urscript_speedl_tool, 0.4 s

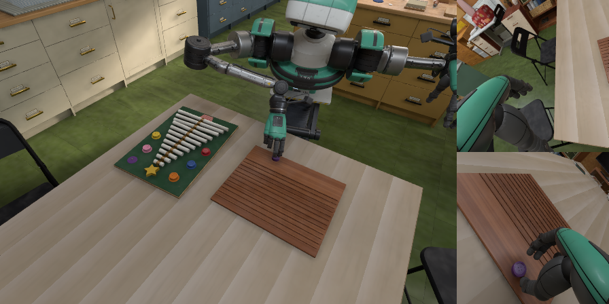R 194 700 731, 1 100 1, -14 1 -99, 38, tips 15 21 124, 24 74 126, 7 74 125, -10 41 66, -21 39 60. L 602 442 625, 0 100 0, 8 0 100, 96, tips 15 12 123, 21 -106 124, 4 -106 125, -13 -107 122, -28 -104 102. Base. Camera 760, 1 70 71, 100 -2 0

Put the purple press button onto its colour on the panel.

speedl(in_tool([0.003, 0.008, 0.068, 0.00, 0.00, 0.00]), a=5) # right
rq_move(151) # right
set_thumb([0.000, -0.003, 0.000]) # right
set_index([0.000, 0.000, 0.000]) # right
set_middle([0.000, 0.000, 0.000]) # right
set_ring([0.000, 0.000, 0.000]) # right
set_little([0.000, 0.000, 0.000]) # right
speedl(in_tool([0.000, 0.000, 0.000, 0.00, 0.00, 0.00]), a=5) # left
rq_move(0) # left
set_thumb([0.000, 0.000, 0.000]) # left
set_index([0.000, 0.000, 0.000]) # left
set_middle([0.000, 0.000, 0.000]) # left
set_ring([0.000, 0.000, 0.000]) # left
set_little([0.000, 0.000, 0.000]) # left
set_base([0.000, 0.000, 0.000])
